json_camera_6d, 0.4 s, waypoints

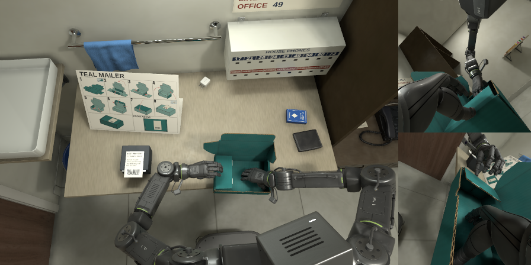R 232 219 1247, 5 41 91, -89 -40 22, 81, tips 13 -10 103, 18 89 104, 3 89 105, -11 90 102, -23 87 86. L 66 174 1182, 76 21 61, -65 33 68, 31, tips 14 -21 106, 17 -59 105, 4 -71 105, -10 -77 102, -23 -77 91. Base. Camera 2052, -1 -39 -92
{"right": {"position": [0.232, 0.219, 1.247], "rotation": [-0.453, 0.823, -0.343, -0.890, -0.397, 0.222], "gripper": 0.081, "thumb": [0.013, -0.010, 0.103], "index": [0.018, 0.089, 0.104], "middle": [0.003, 0.089, 0.105], "ring": [-0.011, 0.090, 0.102], "little": [-0.023, 0.087, 0.086]}, "left": {"position": [0.066, 0.174, 1.182], "rotation": [0.059, 0.918, -0.391, -0.648, 0.333, 0.685], "gripper": 0.031, "thumb": [0.014, -0.021, 0.106], "index": [0.017, -0.059, 0.105], "middle": [0.004, -0.071, 0.105], "ring": [-0.010, -0.077, 0.102], "little": [-0.023, -0.077, 0.091]}, "base": [0.000, 0.000, 0.000]}

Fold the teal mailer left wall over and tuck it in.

{"right": {"position": [0.233, 0.221, 1.255], "rotation": [-0.456, 0.821, -0.344, -0.886, -0.382, 0.263], "gripper": 0.081, "thumb": [0.013, -0.010, 0.103], "index": [0.017, 0.089, 0.104], "middle": [0.001, 0.096, 0.105], "ring": [-0.011, 0.090, 0.102], "little": [-0.024, 0.088, 0.086]}, "left": {"position": [0.071, 0.172, 1.184], "rotation": [0.045, 0.919, -0.393, -0.652, 0.325, 0.685], "gripper": 0.067, "thumb": [0.013, 0.005, 0.103], "index": [0.017, -0.075, 0.105], "middle": [0.004, -0.075, 0.105], "ring": [-0.010, -0.075, 0.102], "little": [-0.023, -0.077, 0.091]}, "base": [0.000, 0.000, 0.000]}
